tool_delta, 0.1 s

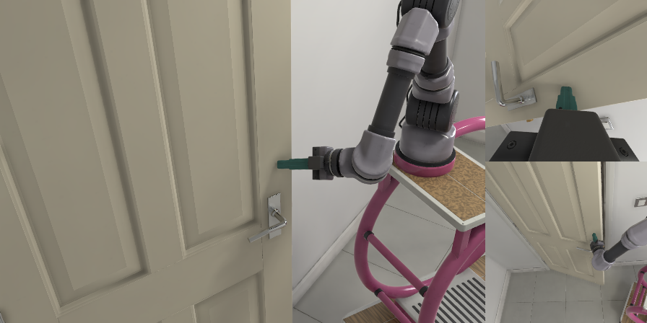R 58 832 1164, -82 32 47, 5 -78 62, 0. Camera 2014, -3 57 82, 100 5 0

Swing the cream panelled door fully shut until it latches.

R490524539500499500500
